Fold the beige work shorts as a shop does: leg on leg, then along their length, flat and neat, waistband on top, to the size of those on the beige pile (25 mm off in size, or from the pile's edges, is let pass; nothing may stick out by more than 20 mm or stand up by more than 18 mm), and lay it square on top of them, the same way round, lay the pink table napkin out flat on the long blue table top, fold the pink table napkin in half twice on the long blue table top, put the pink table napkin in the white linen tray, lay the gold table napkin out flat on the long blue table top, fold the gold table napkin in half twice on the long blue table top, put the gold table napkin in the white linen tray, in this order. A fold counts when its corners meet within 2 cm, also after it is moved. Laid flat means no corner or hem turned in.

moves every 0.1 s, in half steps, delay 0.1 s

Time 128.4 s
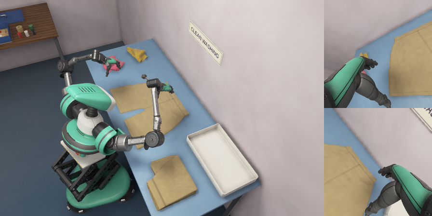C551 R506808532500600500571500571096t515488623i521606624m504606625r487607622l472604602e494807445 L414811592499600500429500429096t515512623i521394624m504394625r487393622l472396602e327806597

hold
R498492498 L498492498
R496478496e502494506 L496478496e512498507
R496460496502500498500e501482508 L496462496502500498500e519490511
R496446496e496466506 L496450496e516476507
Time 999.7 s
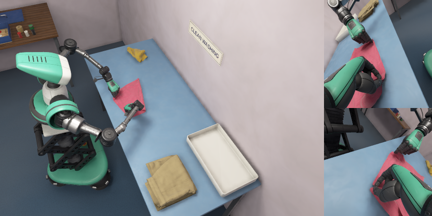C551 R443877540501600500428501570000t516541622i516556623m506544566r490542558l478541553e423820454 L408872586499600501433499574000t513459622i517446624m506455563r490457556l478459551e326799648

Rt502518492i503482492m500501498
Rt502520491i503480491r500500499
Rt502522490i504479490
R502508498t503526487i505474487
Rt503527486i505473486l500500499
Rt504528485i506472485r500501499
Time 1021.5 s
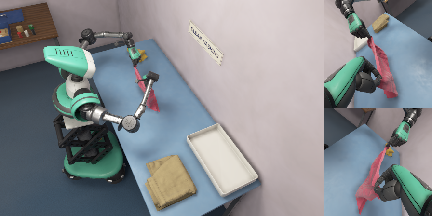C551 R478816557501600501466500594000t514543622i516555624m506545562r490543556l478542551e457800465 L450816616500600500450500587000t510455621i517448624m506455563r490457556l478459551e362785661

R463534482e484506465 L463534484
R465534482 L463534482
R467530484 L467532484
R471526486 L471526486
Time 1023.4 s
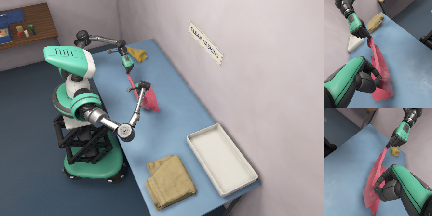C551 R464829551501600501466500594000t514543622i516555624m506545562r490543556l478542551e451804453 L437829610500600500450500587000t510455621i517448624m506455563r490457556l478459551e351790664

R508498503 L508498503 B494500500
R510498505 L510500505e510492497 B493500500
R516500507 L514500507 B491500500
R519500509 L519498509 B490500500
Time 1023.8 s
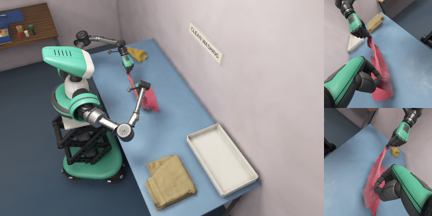C551 R464829551500600501466500594000t514543622i516555624m506545562r490543556l478542551e450804453 L437829610500600500450500587000t510455621i517448624m506455563r490457556l478459551e350790663

R519500509 L519500511 B489500500
R521498511 L521498511 B488500500
R525498510 L525500512 B487500500
R525498512 L525500512 B486500500
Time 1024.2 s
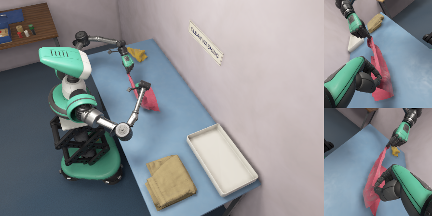C551 R464829551500600500466500594000t514543622i516555624m506545562r490543556l478542551e447804455 L437829610500600500450500587000t510455621i517448624m506455563r490457556l478459551e349789660

R527498512 L527498512 B485500500
R527500512 L527498512 B484500500
R529498512 L529498512 B483500500
R529498514 L529500514 B483500500
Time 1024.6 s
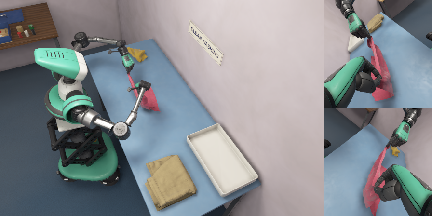C551 R464829551500600500466500594000t514543622i516555624m506545562r490543556l478542551e444805456 L437829610500600500450500587000t510455621i517448624m506455563r490457556l478459551e349789657

R531498514 L529500514 B483500500
R531500514 L531500514e527490490 B483500500
R531500516 L533500516e525492490 B483500500
R531500514e510492525 L531498514 B483499500
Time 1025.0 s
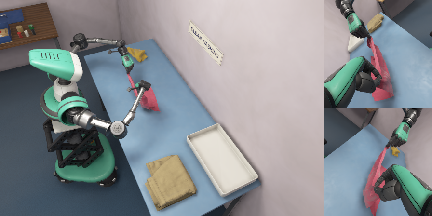C551 R464829551500600500466500594000t514543622i516555624m506545562r490543556l478542551e439805459 L437829610499600500450500587000t510455621i517448624m506455563r490457556l478459551e347789652

R531500514 L529500514 B483499500
R531498514 L529498514 B483500500
R529500512 L529498512 B483500500
R527500514 L529500514 B484500500
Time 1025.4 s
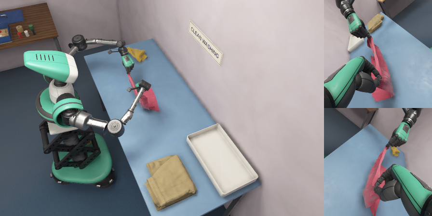C551 R465829551500600501466500594000t514543622i516555624m506545562r490543556l478542551e435804461 L437829610500600500450500587000t510455621i517448624m506455563r490457556l478459551e346789647

R527498512 L527500514 B485500500
R527498512 L525500512 B486500500
R525500512 L525500512 B486500500
R521500511 L523498511 B487500500
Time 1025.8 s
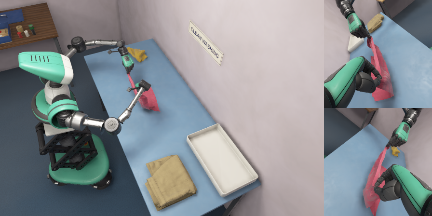C551 R465829551500600501466500594000t514543622i516555624m506545562r490543556l478542551e430803464 L437829610500600500450500587000t510455621i517448624m506455563r490457556l478459551e346789641

R519498509 L519498509 B489500500
R519498509 L517500509 B490500500
R517500509 L518500507 B491500500
R514500507 L514500507 B492500500
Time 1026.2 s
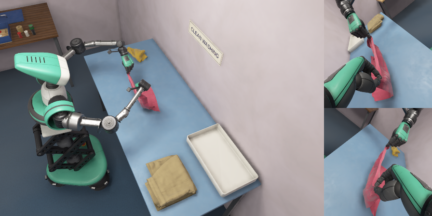C551 R464829551501600501466500594000t514543622i516555624m506545562r490543556l478542551e426803467 L437829610500600500450500587000t510455621i517448624m506455563r490457556l478459551e345790637

R510498503 L510498505 B494500500
R508500503 L508500503 B495500500
R506500504 L506500502 B496500500
R504500502 L504500502
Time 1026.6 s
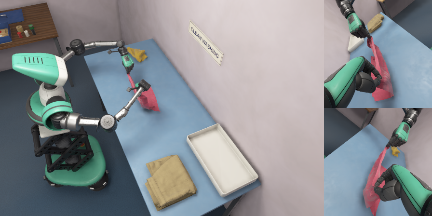C551 R464829551501600501466500594000t514543622i516555624m506545562r490543556l478542551e424802468 L437829610500600500450500587000t510455621i517448624m506455563r490457556l478459551e346790634

hold
hold
hold
hold
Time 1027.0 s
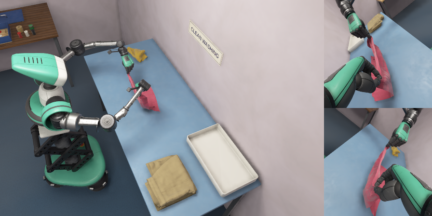C551 R464829551501600501466500594000t514543622i516555624m506545562r490543556l478542551e424802468 L437829610500600500450500587000t510455621i517448624m506455563r490457556l478459551e345790634

R494504496 L494504496
R488510495 L488510495
R481518491498500500500 L482518493502500502500
R475524490496500500500 L475524490
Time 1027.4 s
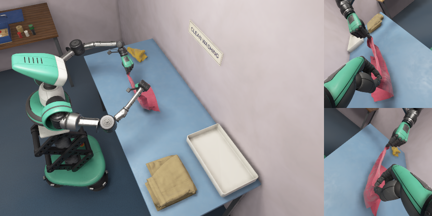C551 R463830551501600501466500594000t514543622i516555624m506545562r490543556l478542551e423803467 L436830609500600500450500587000t510455621i517448624m506455563r490457556l478459551e344791635

R469530486 L469530486502500502500
R465532484498500498500 L465534484504500502500
R463534482496500498500 L465536484
R465534482 L463536482502500502500
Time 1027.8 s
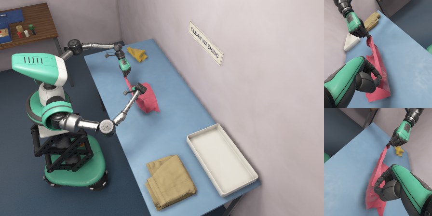C551 R457836548501600498466502594000t514543622i516555624m506545562r490543556l478542551e422806461 L430836607499600502450497587000t510455621i517448624m506455563r490457556l478459551e339792638

R465536482496500500500 L463536482502500502500
R465534484496500500500 L465534482504500502500e475500512
R463534484496500500500 L465534484504500502500
R463534482496500498500 L465532482504500502500
